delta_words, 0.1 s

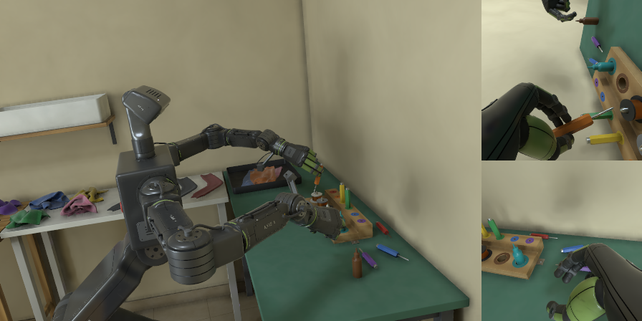R 169 541 1042, -3 77 63, 100 0 4, 35, tips 15 22 124, 24 72 126, 6 71 125, -10 40 66, -22 39 59. L 216 483 1367, 79 62 4, -19 18 97, 13, tips 15 -32 124, 24 -60 125, 6 -61 125, -10 -43 55, -22 -42 51. Base. Camera 663, -4 29 96, 99 12 0

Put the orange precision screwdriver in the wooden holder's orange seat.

R right 0 open 1t500500500i500501500m500501500l501500499 L right 19 down 3 away 19 tipaway 3 cw 5 tipright 7 close 13t500492498i499504499m500504498r500500500l500500500 B500500500
